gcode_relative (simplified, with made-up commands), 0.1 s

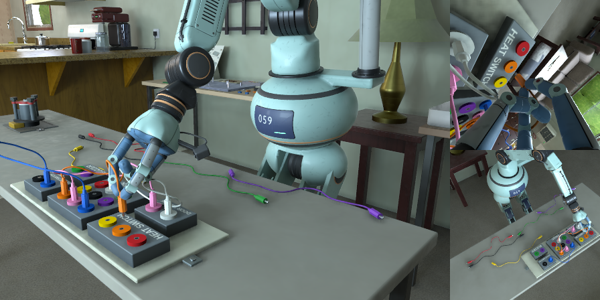R 661 170 814, 66 9 -74, 74 10 67, 15, tips 0 29 103, 9 3 145, -9 3 145. Base. Camera 977 730 1068, -67 -68 -28, -71 70 -1

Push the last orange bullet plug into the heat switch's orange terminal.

G91 G1 X0.7 Y0.1 Z-1.1 A0.0 B0.0 C0.0 S0.6
